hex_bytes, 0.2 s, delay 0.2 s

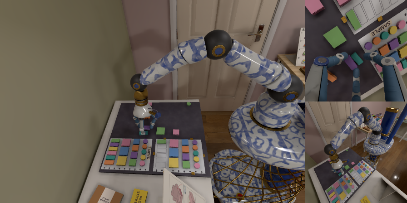R -110 668 535, -3 98 -19, -92 -10 -38, 46, tips 0 -32 146, 25 15 146, -27 16 146. Base. Camera 715, -7 68 73, 99 11 0

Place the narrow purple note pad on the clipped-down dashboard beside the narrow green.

9CC79384D8018067DAB36800800800800800800800800800800800800
